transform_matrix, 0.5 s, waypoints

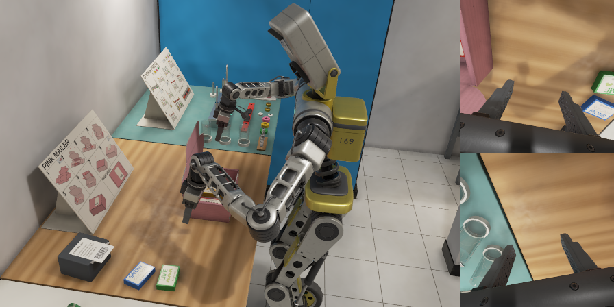R 416 -265 120, 21 0 -98, 0 100 0, 70. L 419 275 117, 21 -1 -98, 6 100 1, 70. Base. Camera 122 1460 1099, 12 -84 -52, -99 -16 3
right matrix: -0.977 -0.005 0.214 0.416 -0.005 1.000 -0.001 -0.265 -0.214 -0.002 -0.977 0.120; gripper: 0.070
left matrix: -0.976 0.061 0.209 0.419 0.061 0.998 -0.008 0.275 -0.209 0.005 -0.978 0.117; gripper: 0.070
base: 0.000 0.000 0.000

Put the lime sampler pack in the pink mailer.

left matrix: -0.771 0.616 0.165 0.427 0.603 0.788 -0.125 0.364 -0.207 0.003 -0.978 0.109
